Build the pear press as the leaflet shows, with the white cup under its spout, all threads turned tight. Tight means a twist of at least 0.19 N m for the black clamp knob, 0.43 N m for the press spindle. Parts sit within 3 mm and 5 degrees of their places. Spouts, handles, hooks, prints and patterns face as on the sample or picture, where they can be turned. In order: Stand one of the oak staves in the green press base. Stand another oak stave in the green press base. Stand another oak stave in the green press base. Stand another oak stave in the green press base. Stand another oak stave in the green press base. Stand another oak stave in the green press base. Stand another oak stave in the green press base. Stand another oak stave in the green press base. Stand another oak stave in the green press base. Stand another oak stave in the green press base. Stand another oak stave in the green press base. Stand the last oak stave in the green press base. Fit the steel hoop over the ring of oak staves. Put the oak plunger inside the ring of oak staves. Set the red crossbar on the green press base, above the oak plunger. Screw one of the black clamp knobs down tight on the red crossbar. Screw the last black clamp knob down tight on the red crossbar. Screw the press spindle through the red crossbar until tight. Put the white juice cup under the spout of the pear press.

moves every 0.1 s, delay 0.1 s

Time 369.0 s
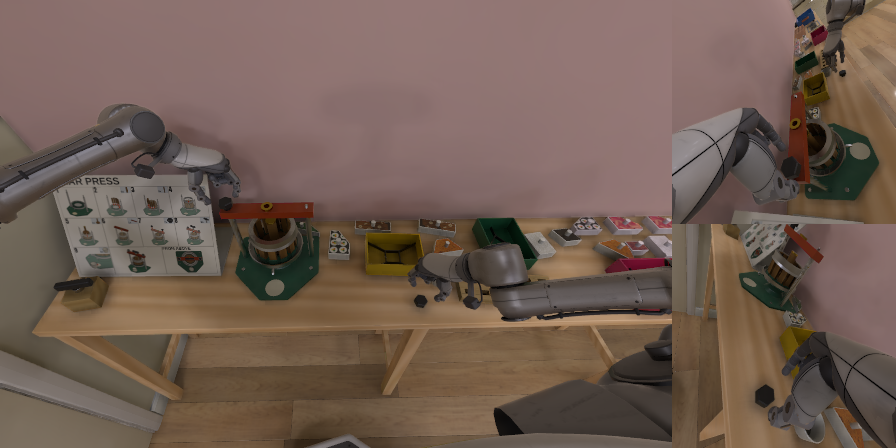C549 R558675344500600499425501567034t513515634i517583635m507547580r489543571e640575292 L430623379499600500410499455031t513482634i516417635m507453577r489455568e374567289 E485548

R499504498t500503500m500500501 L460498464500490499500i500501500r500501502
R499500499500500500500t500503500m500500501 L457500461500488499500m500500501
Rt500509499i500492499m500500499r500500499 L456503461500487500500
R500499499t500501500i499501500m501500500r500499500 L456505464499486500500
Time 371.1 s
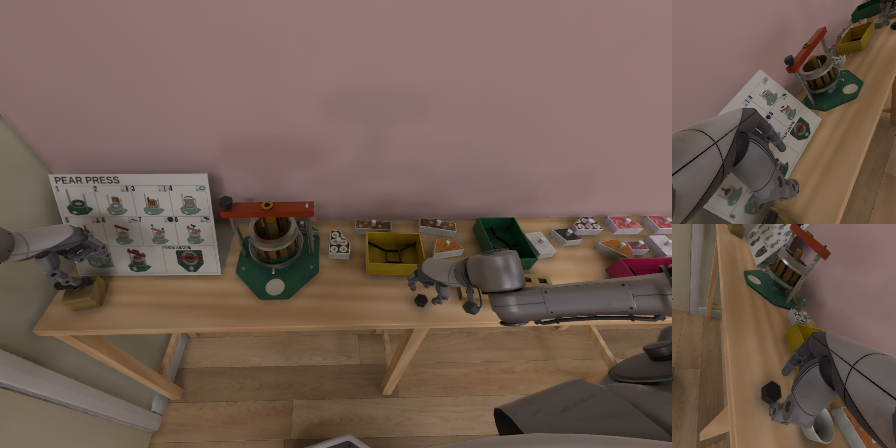C548 R558677344500600499424501565028t514520634i516582635m507547581r489543571e640577292 L369636337500600500452500412029t513481634i516418636m507453580r489457571e346557233 E485548

R501507499i500496500
R501512499t501504500i500496500
R500514498i500496500e496512499 L501499499
R499512498t501503500i500496500e496511499
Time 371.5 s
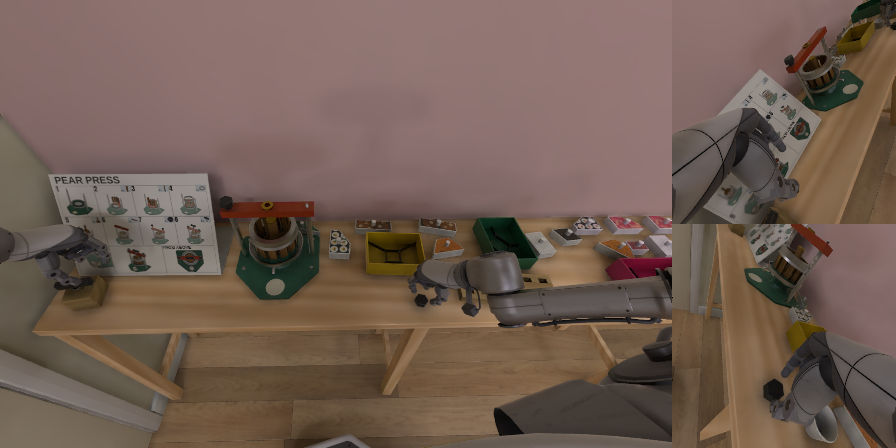C548 R559681344500600499424501565022t514524634i517577635m507547580r489543571e639581291 L369636337500600500452500412029t513481634i516418636m507453580r489457571e346557233 E485548

R501509499501501500500i499496500e497507500
Rt500503501i499496500e498505501
Ri500495500
R500499499t500503500i500495500
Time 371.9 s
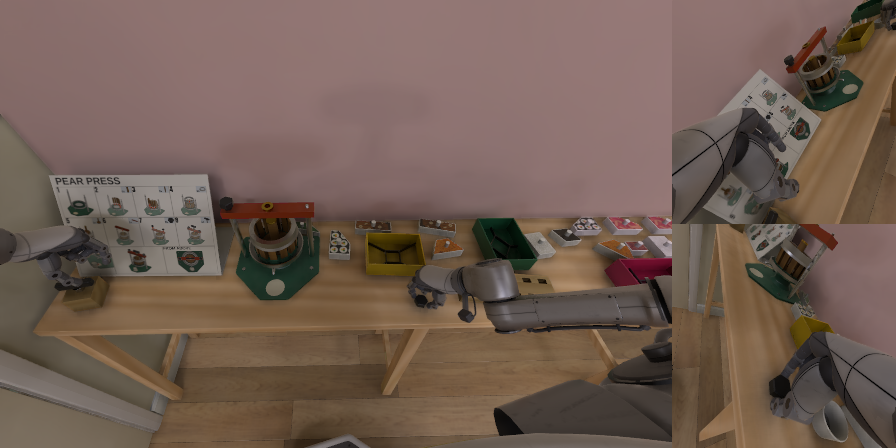C548 R559685344500600500425500566017t515527634i516573635m507547580r489543571e638583291 L369637337500600500452500412029t513481634i516418636m507453580r489457571e346557233 E485548

Rt500502500i500498500
Rt501513497i502489497m500500498r500501498
Rt502523493i503479493m500500496r500500497
R500498499t503529490i505473489r500500497
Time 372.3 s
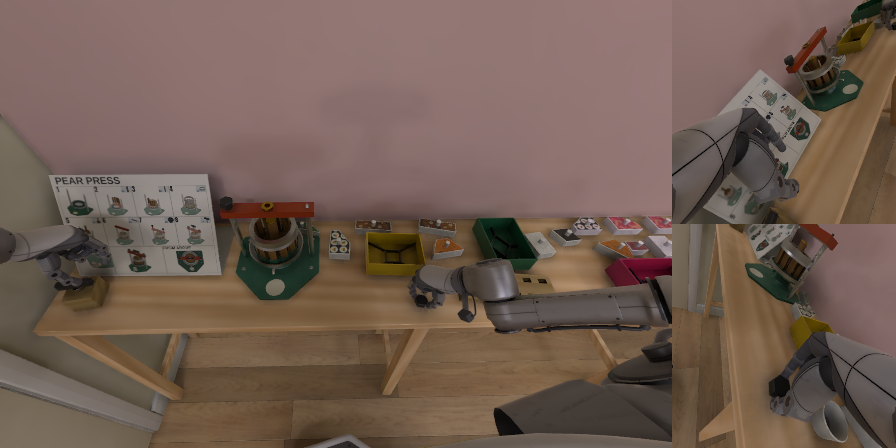C548 R559684344500600500425500566014t515529634i517571636m507547579r489544570e639583291 L369637337500600500452500412029t513481634i516418636m507453580r489457571e346557233 E485548

R500493499t503528490m500500497r500500497
R500487499t503528490i504472489m500500497r500500497
R497481501500499500500t503528490m500500497r500500497
R491477503t503528490m500500497r500501497
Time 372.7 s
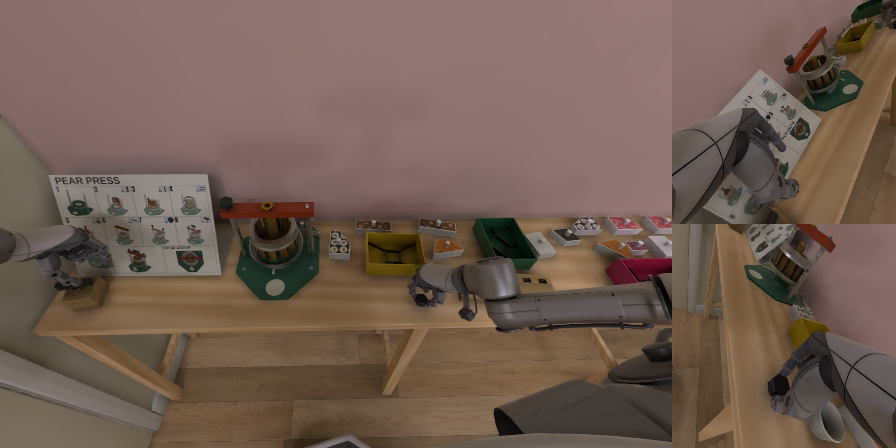C548 R558681344500600500425500566013t515530634i518570635m507547575r489543566e639580292 L369637337500600500452500412029t513481634i516418636m507453580r489457571e346557233 E485548

R481473509500498500500t503529490m500500497r500501497
R471471514500497500500t503529490m500500497r500501497
R464469519500495500500t503529490m500500497r500501497
R461468520499495500500t503529490m500501497
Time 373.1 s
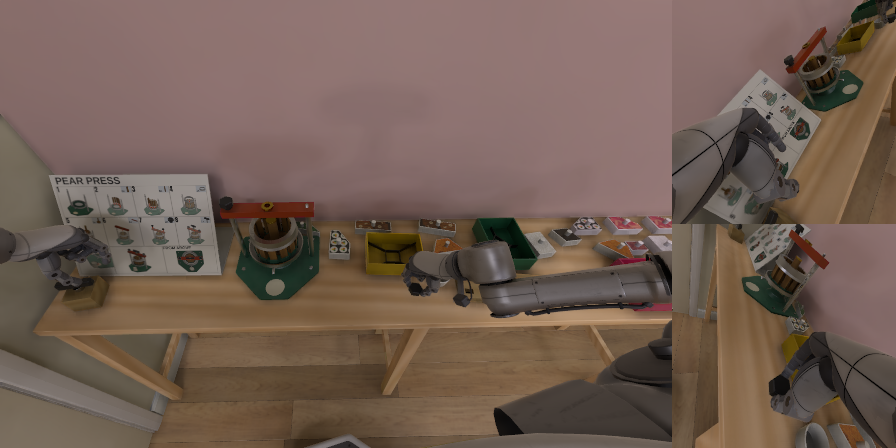C548 R549670349500600500423500563013t515530634i516570635m507547571r489545562e635574302 L369637337500600500452500412029t513481634i516418636m507453580r489457571e346557233 E485548

R459467520500494500500t503529490r500501499
R459466519500494500500t504529490m500501498r500501499
R460466520500493500500t504529490m500501499r500501499
R460466520500493501500t504529490
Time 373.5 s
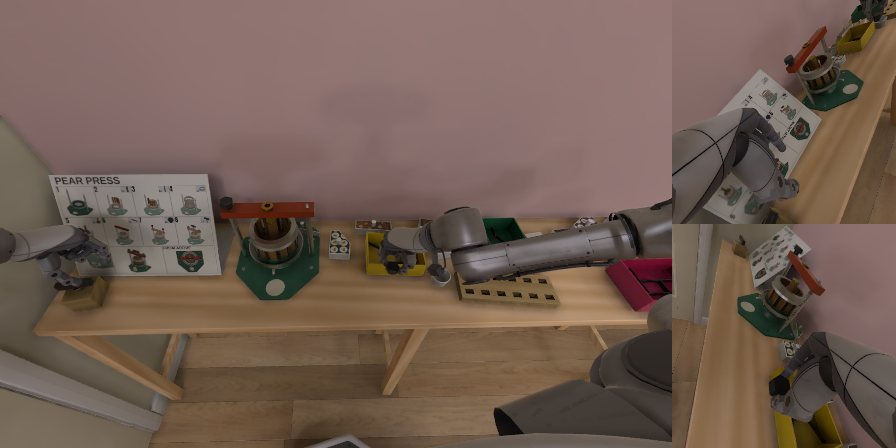C548 R535659356500600500418500558013t515530634i516570635m507548568r489546561e629569312 L369637337500600500452500412029t513481634i516418636m507453580r489457571e346557233 E485548

R461467520500493500500t504529490e470478534
R460468520500493500500t504529490e468477533
R460467520500493500500t504529490e465476532
R460467520500493500500t504529490e465474529
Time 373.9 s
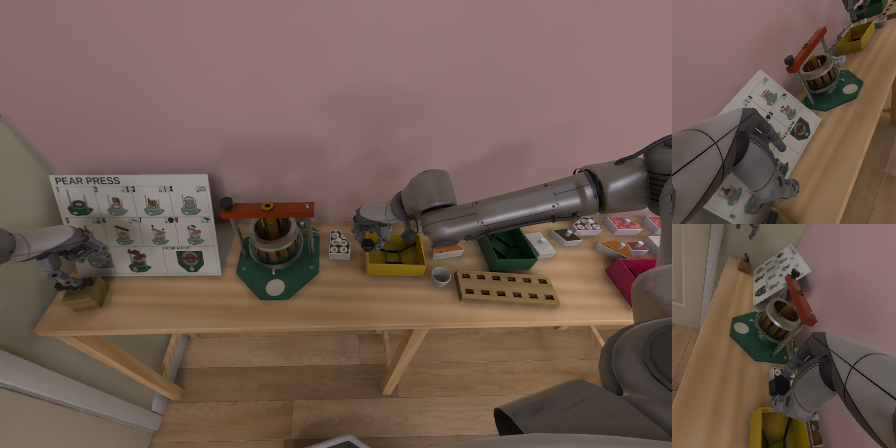C548 R517645366500600500412500548014t515530634i516570635m507549568r489546560e614558329 L369637336500600500452500412029t513481634i516418636m507453580r489457571e346557233 E485548

R460466520500493500500t504529490e463474527
R460467520500494500500t504529490e462475525
R461467520501494501500t504529490e460473522
R462468519501495500500t504529490e462475519
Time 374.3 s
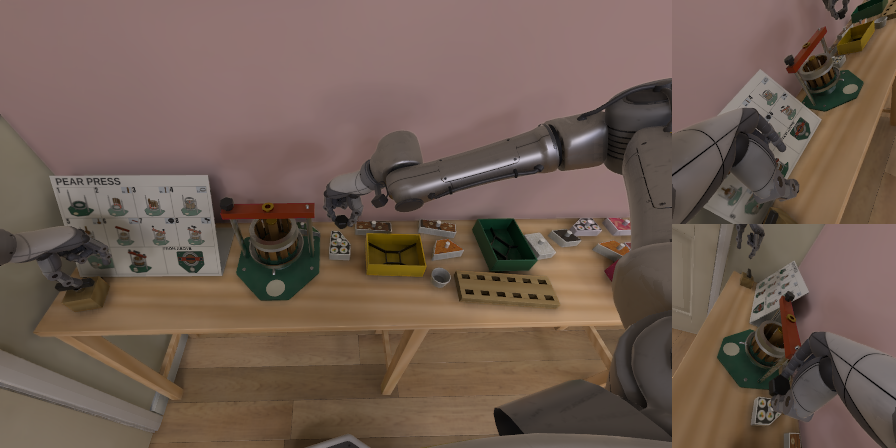C548 R502633373500600499409501540014t515530634i517570635m507549568r489546560e603551336 L369637336500600500452500412029t513481634i516418636m507453580r489457571e346557232 E485548

R463468518501495500500t504529490e463478516
R468476515500496500500t504529490e466486513
R476489512t504529490e471492510
R484500509500499501500t504529490e480501507
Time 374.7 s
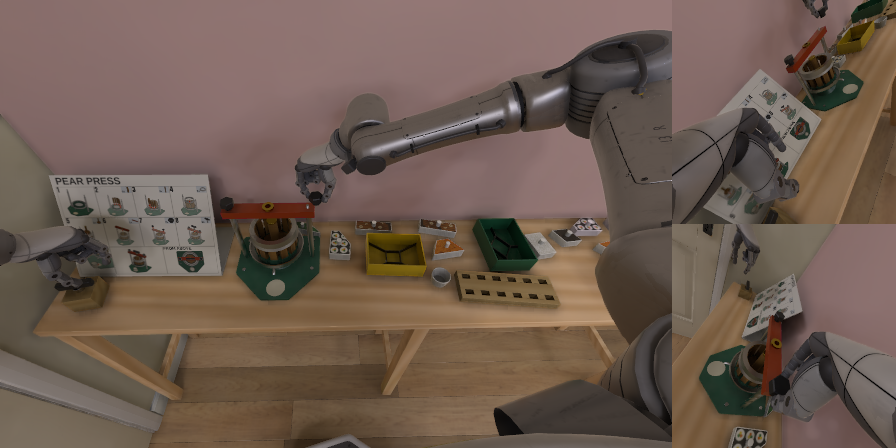C548 R487622381500600500406500534014t515530634i517570635m507549568r489546560e589541343 L369637336500600500452500412029t513481634i516418636m507453580r489457571e347557232 E485548

R494509504t504529490
R499511501t504529490
R502508499501500500500t504529490
Rt504529490
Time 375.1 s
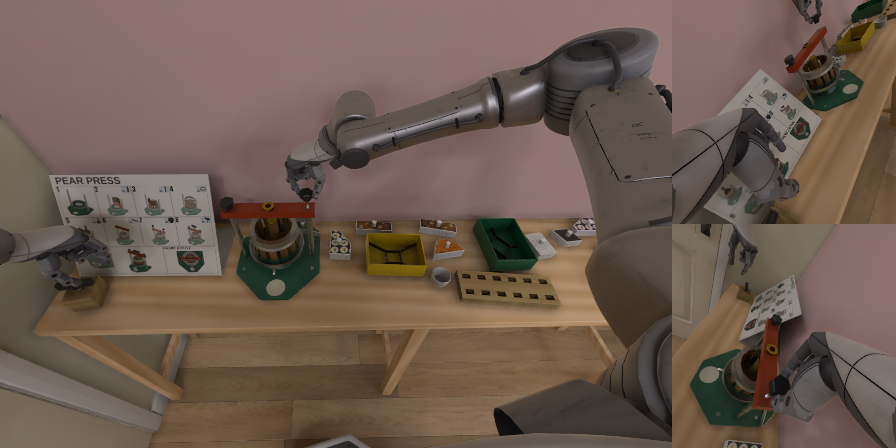C549 R482624384500600499406500533014t515530634i517570635m507549568r489546560e584543345 L369637336500600500452500412029t513481634i516418636m507453580r489457571e346557232 E485548

R501500498t504529490
R501500498t504529490
Rt504529490
Rt504529490
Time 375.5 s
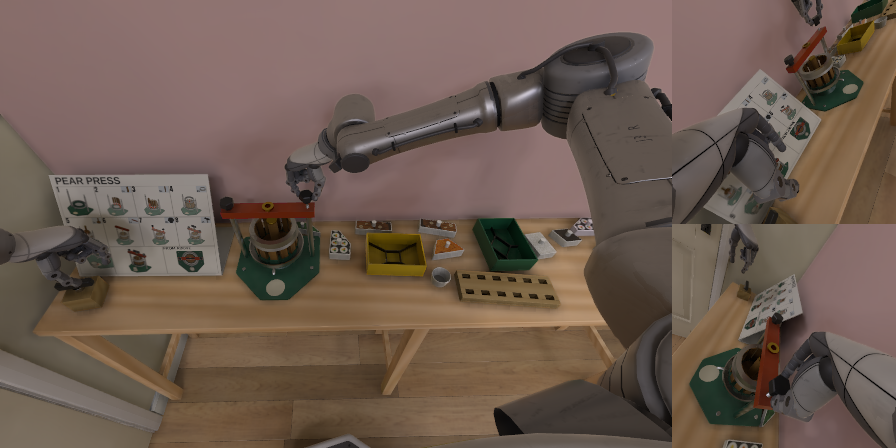C549 R482625384500600500405500533014t515530634i517570635m507549568r489546560e584544345 L369637336500600500452500412029t513481634i516418636m507453580r489457571e347557232 E485548

Rt504529490
Rt504529490
Rt504529490
R502499499t504529490
Rt504529490
Rt504529490
Rt504529490
Rt504529490
Rt504529490
Rt504529490
Rt504529490
Rt504529490
Rt504529490
Rt504529490
Rt504529490
R502501499t504529490
R502503499500499500500t504529490
R502504499t504529490
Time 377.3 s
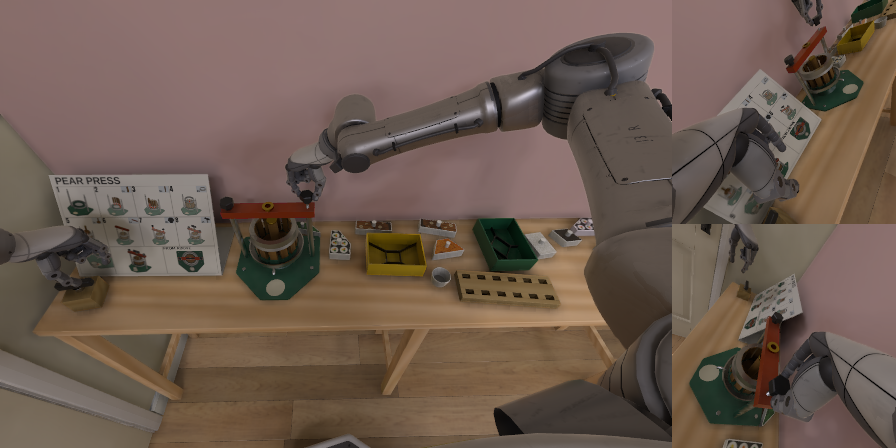C549 R483625384500600500405500532014t515530634i517570635m507549568r489546560e584544345 L369637336500600500452500412029t513481634i516418636m507453580r489457571e346557232 E485548

R502505499t504529490i504473490
R502505499t504529490
R501505499t504529490
R501505499t504529490
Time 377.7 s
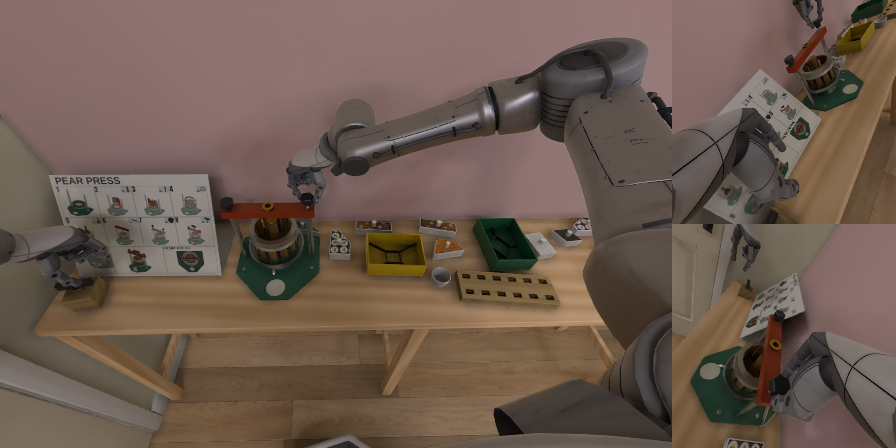C549 R483627384500600500405500532014t515530634i516570635m507549568r489546560e584545345 L369637336500600500452500412029t513481634i516418636m507453580r489457571e346557232 E485548

R501506498t504529490
R502505499t504528490
R502499499t504529490
Rt504528490
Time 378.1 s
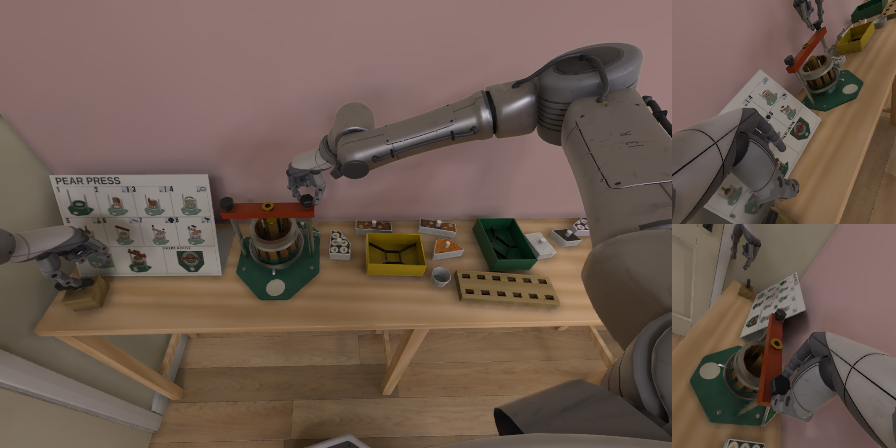C548 R482629384500600500405500532013t515530634i516571635m507549568r489546560e583546345 L369637336500600500452500412029t513481634i516418636m507453580r489457571e346557233 E485548

Rt504528490
Rt504528490
Rt504528490
Rt504528490
R502500499500504500500t504528490i505472489
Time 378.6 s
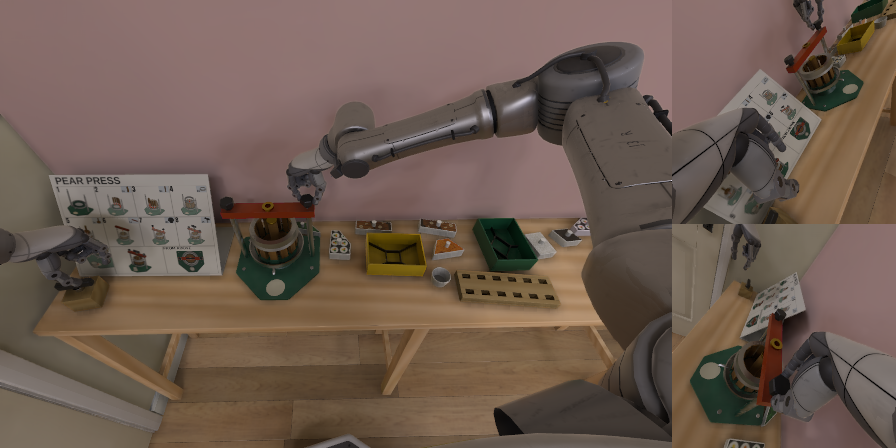C548 R483628384500600500405500532013t515530634i516571635m507549568r489546560e583546345 L369637336500600500452500412029t513481634i516418636m507453580r489457571e347557232 E485548

R502501498501518499500t503528490
R502501498501531499500t503528490
R502501499501537500500t503528490
R502500499500537501500t503528490
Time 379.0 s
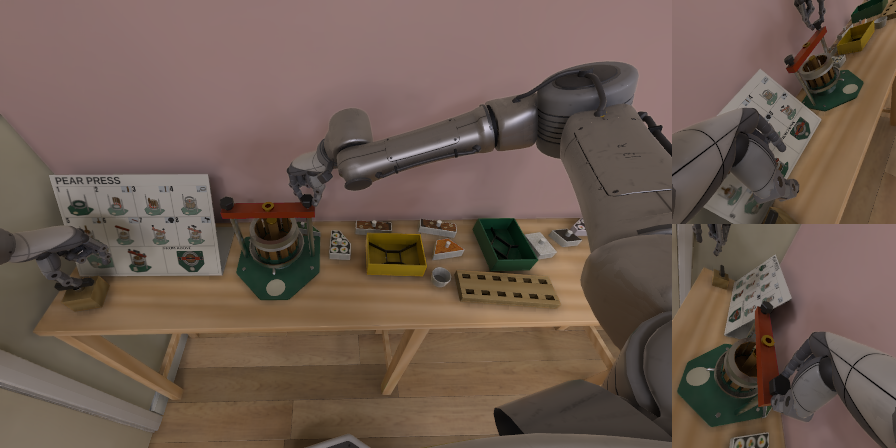C548 R483629384501600500422501563013t515530634i516571635m507549568r489546560e586554344 L369637336500600500452500412029t513481634i516418636m507453580r489457571e347557232 E485548

R502500499500537500500t503528490
R502500499501533500500t503528490
R502497499501520500500t503528490
R502495499500508500500t503528490
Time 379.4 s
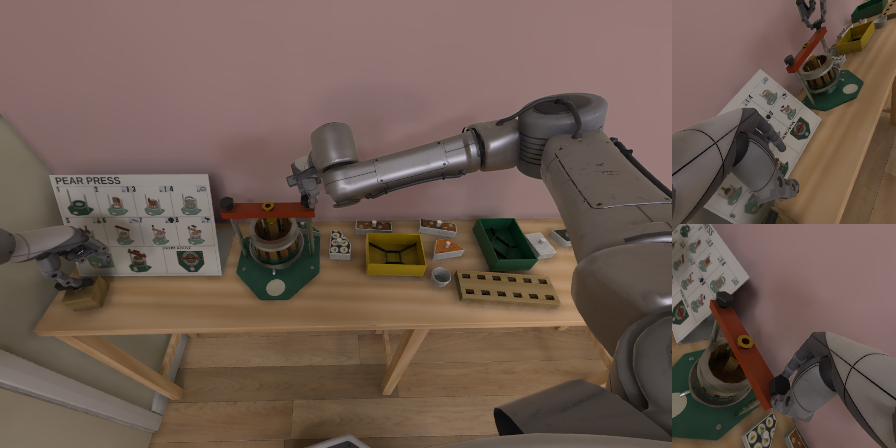C548 R483628384501600501455500589013t515530634i516571635m507549568r489546560e582562345 L369637336500600500452500412029t513481634i516418636m507453580r489457571e347557232 E485548

Rt503528490
R502495499t503528490
Rt503528490
Rt503528490
Rt502519494i503481494
R502498499t501505499i501495499
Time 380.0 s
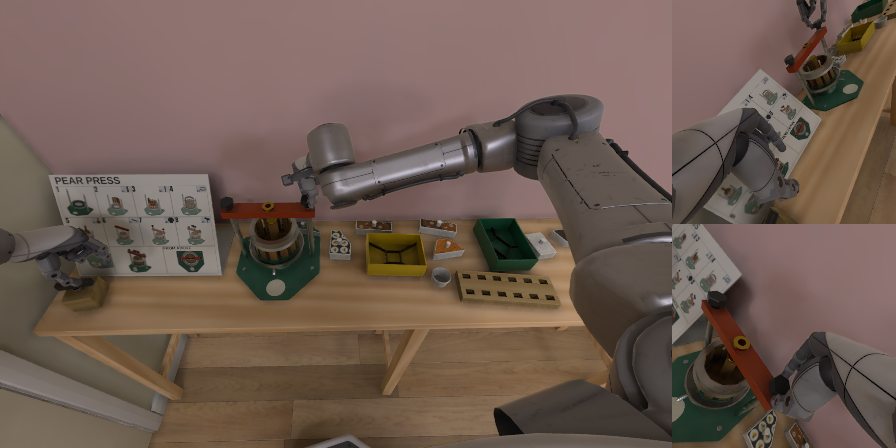C549 R483628383501600500456500590014t515530634i516571635m507549568r489546560e582562344 L369637336500600500452500412029t513481634i516418636m507453580r489457571e347557232 E485548

R502500499t500499500i500501500e498496501
Re498496501
Rt500499500
Ri500500499
R503499498t499496500i500503500
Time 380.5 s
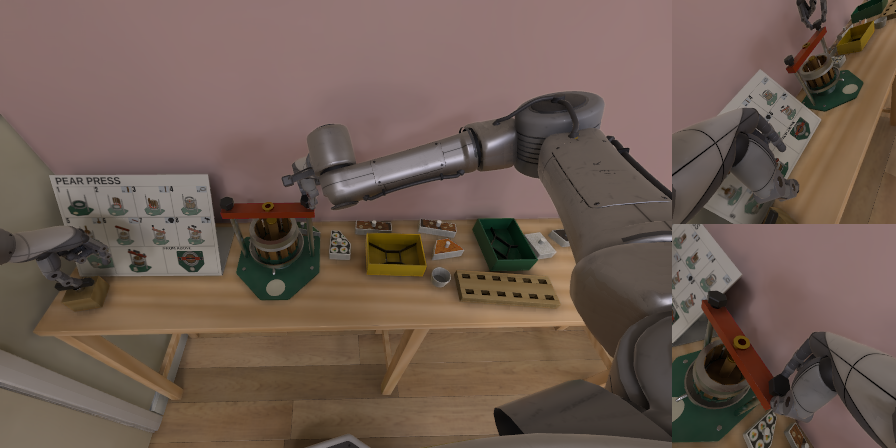C548 R483629384501600500456500590017t515528634i516573636m507549568r489546560e582561345 L369637336500600500452500412029t513481634i516418636m507453580r489457571e347557232 E485548

R509497494t499493500i500507500m500499505r500498504
R516496488t498491500i500511500m500498508r500499506
R523497483t498491500i500511500m500498508r500499507
R524499478i500507500m500500506r500499506
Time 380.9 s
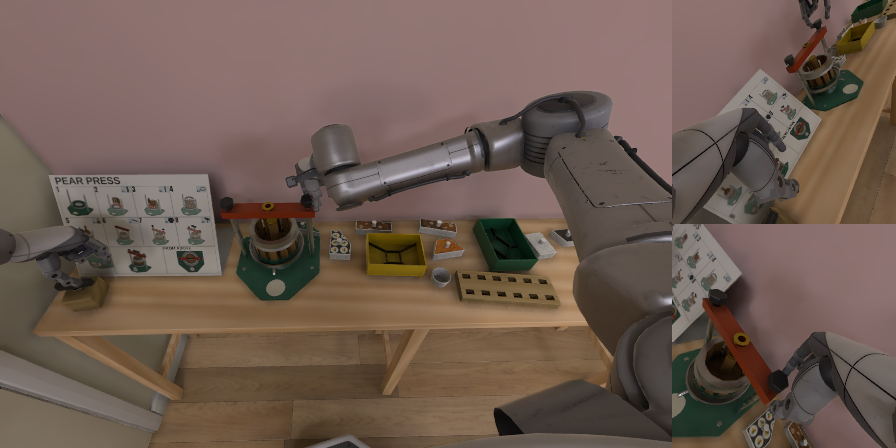C549 R486628382501600500456500590027t514522634i516583636m507547572r489545564e585560344 L369637336500600500452500412029t513481634i516418636m507453580r489457571e347557232 E485548

R514500473m500500504r500499505
R498500472i501498500m500500503
R481500480
R472500493i502498500
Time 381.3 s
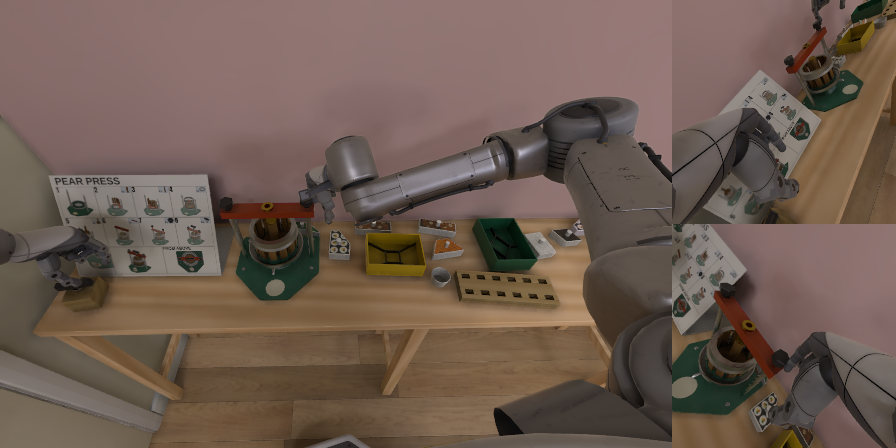C548 R491628372500600501457499590036t513516634i515589635m507547579r489544570e590561342 L369637336500600500452500412029t513481634i516418636m507453580r489457571e346557232 E485548

R474500511i502501500e473499509
R485501524i501504500
R504500528i500506500
R521500521i499507500
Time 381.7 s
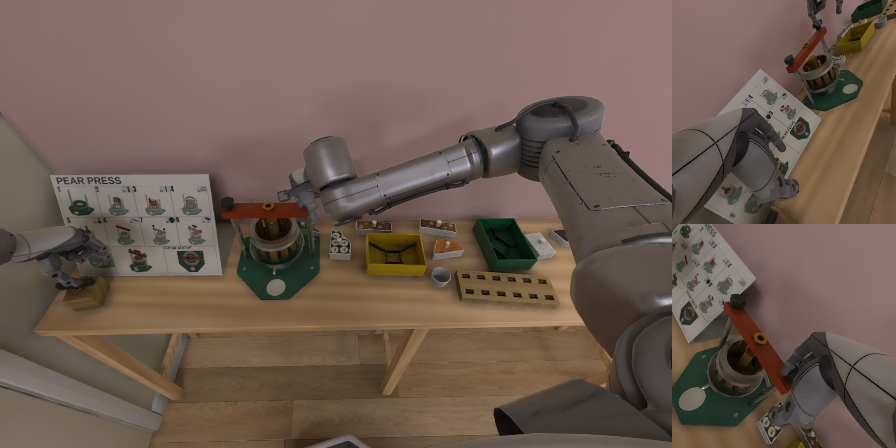C548 R482628376501600500456500590033t513516634i518583635m507547580r489544571e583562345 L369637337501600500452500412029t513481634i516418636m507453580r489457571e347557233 E485548

R532500506
R529499488i498498500r500499501
R514498475i498495500
R497499472i499494500e497502501
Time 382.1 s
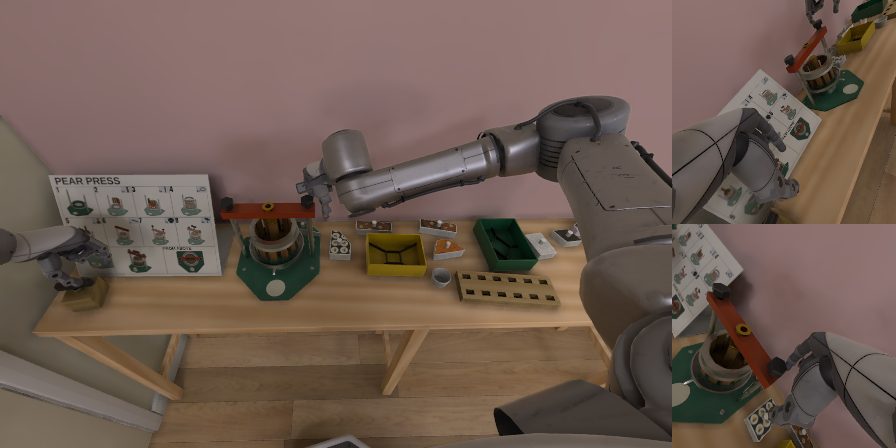C549 R491628377501600500456500590038t513516634i517592635m507547580r489544571e590561342 L369637336500600500452500412029t513481634i516418636m507453580r489457571e346557232 E485548

R480500480i500494500
R472500495i501496500
R475500512
R487500524
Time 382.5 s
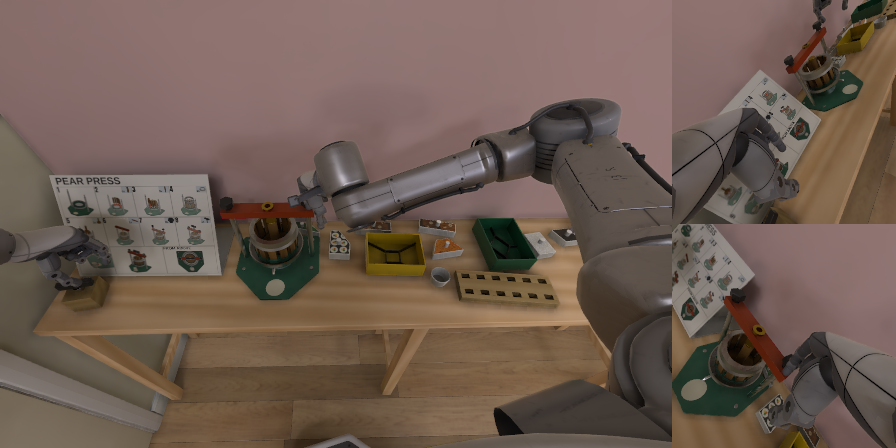C548 R486628371500600500456500590033t513515634i516582635m507547580r489543572e585563344 L369637337500600500452500412029t513481634i516418636m507453580r489457571e346557233 E485548

R506500527i500506501
R522500521i499508501e512494497
R534500508i498508501
R531500490i497498500
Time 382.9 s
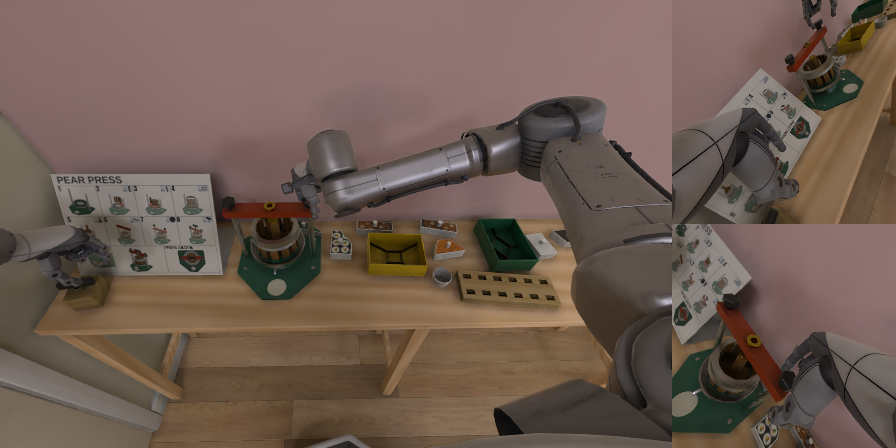C548 R485628379501600500455500590037t513516634i518590636m507547580r489543572e586561344 L370637336501600500452500412029t513481634i516418636m507453580r489457571e348557233 E485548

R516499475i498495500
R498499471i499494500
R480499479i501494500
R472500494
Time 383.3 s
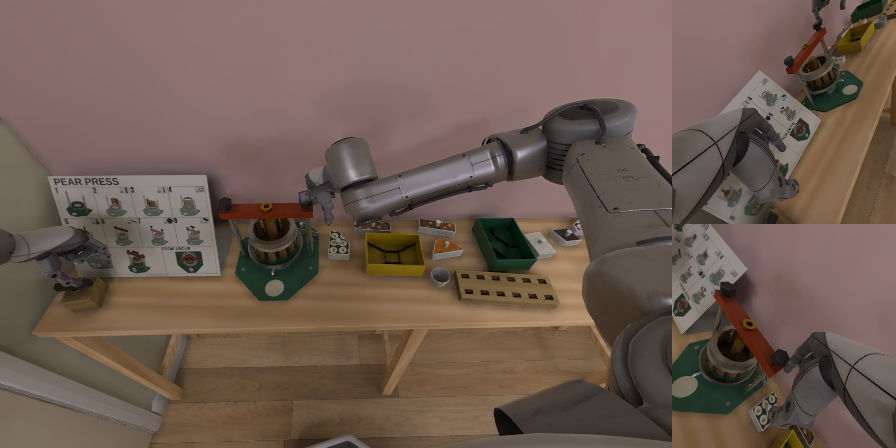C548 R490628371500600501456500590035t513515634i515587636m507547580r489543572e588563343 L368637336500600500452500412029t513481634i516418636m507453580r489457571e345557232 E485548

R474500512i501499500e474499509
R487500524
R507500527i500505500
R523500521i499507500
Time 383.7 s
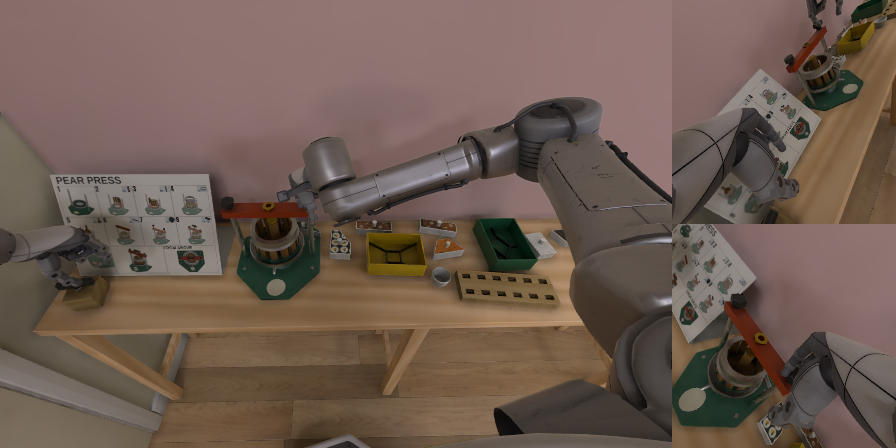C548 R482628375501600500456500590032t513516634i517580635m507547580r489543572e582562345 L369637337501600500452500412029t513481634i516418636m507453580r489457571e347557233 E485548

R534500507
R530499488
R516499474
R497499471i500495500e497502501
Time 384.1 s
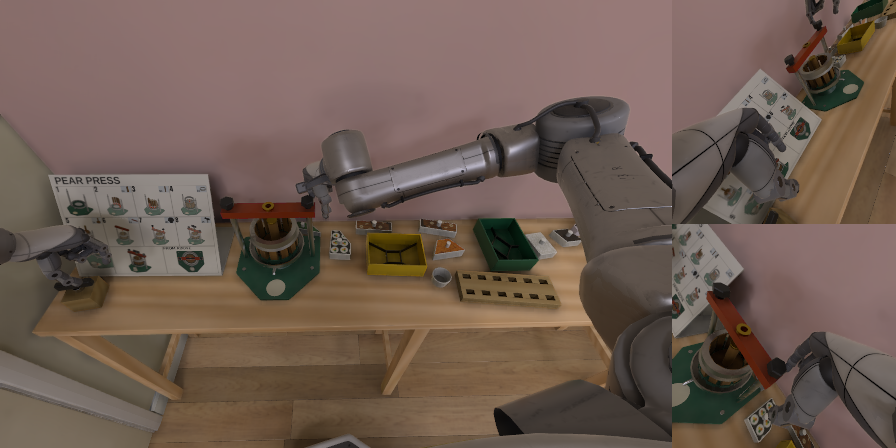C549 R491629376500600500456500590036t513516634i516590635m507547580r489543572e591562341 L369637336500600500452500412029t513481634i516418636m507453580r489457571e346557232 E485548

R480499480i500495500
R474500491
R482500498
Ri501502500
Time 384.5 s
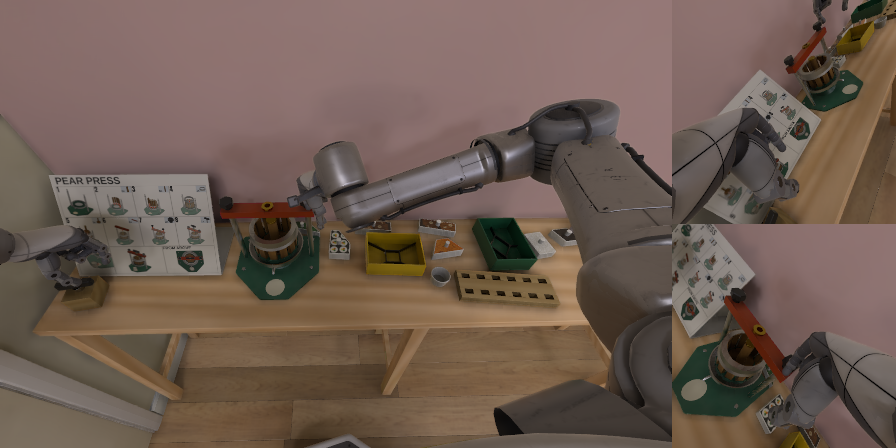C548 R486628370501600500456500590033t513515634i515583635m507547580r489543572e586563344 L369637336500600500452500412029t513481634i516418636m507453580r489457571e346557233 E485548

hold
Ri500503500
R502500500i500503500
R499500502i499503500
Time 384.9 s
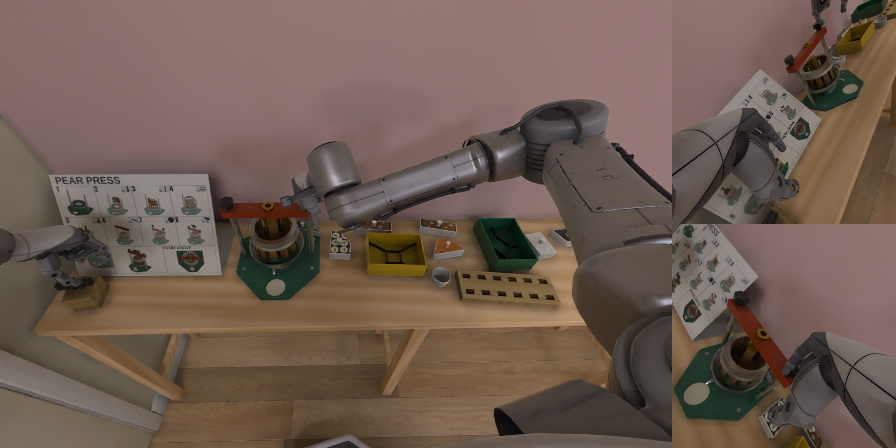C548 R484628370501600500456500590033t513516634i517584635m507547580r489543572e584563344 L369637336500600500452500412029t513481634i516418636m507453580r489457571e346557232 E485548

R498500504i499504500
R498500506
R499500506i499503500
R500499505i499504500
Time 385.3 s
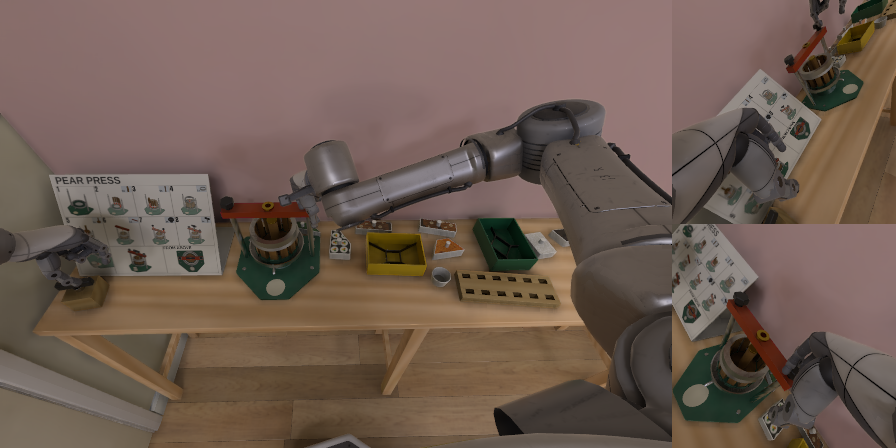C548 R483629371501600500456500590034t513516634i517585635m507547580r489543572e583563344 L369637336500600500452500412029t513481634i516418636m507453580r489457571e347557233 E485548

R501499505
R501499507i499505500
R501499508i498506500
R502499508
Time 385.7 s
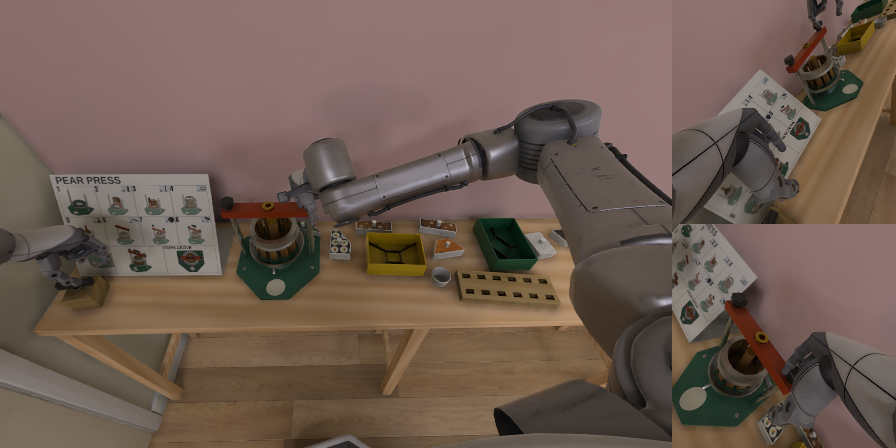C548 R482629373501600500456500590034t513516634i517584635m507547580r489543572e582563345 L369637336500600500452500412029t513481634i516418636m507453580r489457571e347557233 E485548

R504499507i497506500
R505499507
R505499506
R505499505i498497500
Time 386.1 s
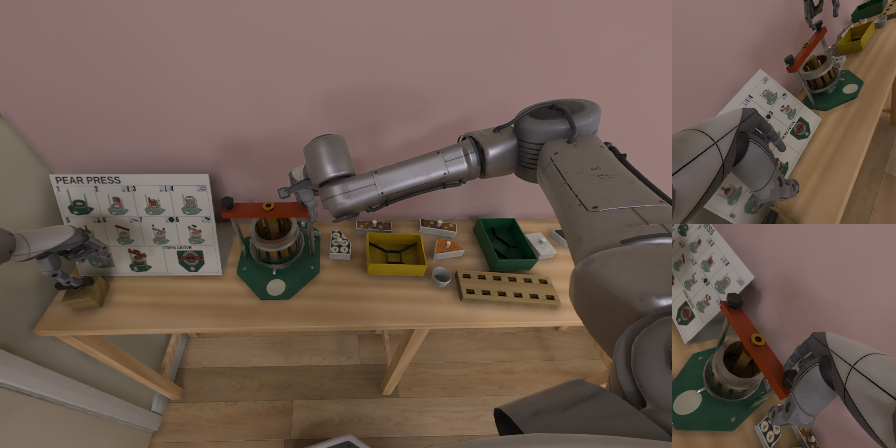C549 R482629376501600500456500590037t513516634i516592635m507547580r489543572e583563344 L369637336500600500452500412029t513481634i516418636m507453580r489457571e347557232 E485548

R506499504i499496500
R506499503i499495500
R506499503i500493500
R507499502i500492500
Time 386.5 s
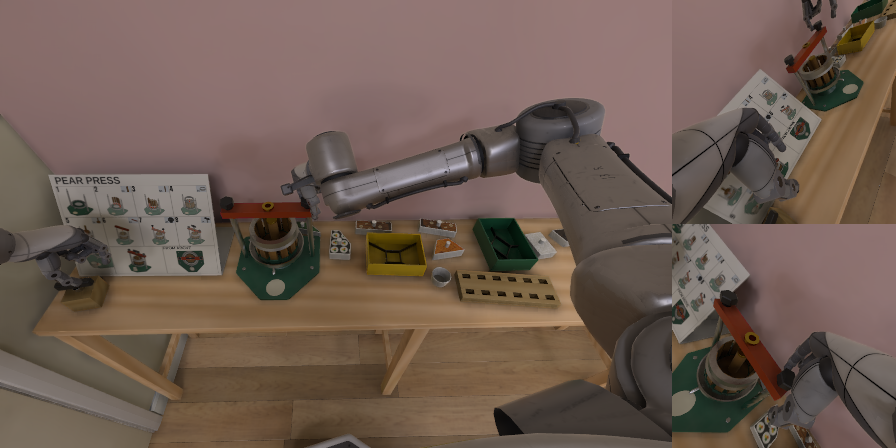C549 R484629378501600500456500590038t513515634i515592635m507547580r489543572e583563344 L369637336500600500452500412029t513481634i516418636m507453580r489457571e347557232 E485548

R508499502i500492500e502495500
R508499500i501492500e502494500
R508498500i501491500e503499499
R508499498e503500499
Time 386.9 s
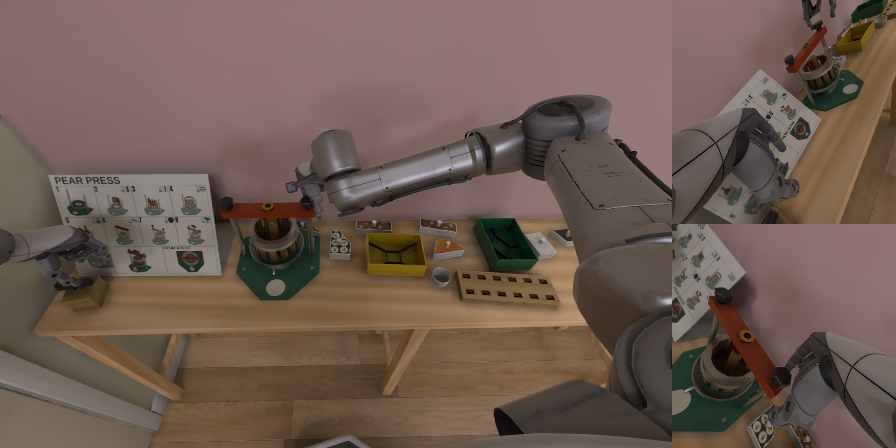C549 R486629380501600500456500590036t513515634i515589636m507547580r489543572e585561344 L369637336500600500452500412029t513481634i516418636m507453580r489457571e347557232 E485548

R508499497i501491499e503500499
R507499496
R507499496i502491499
R507499495
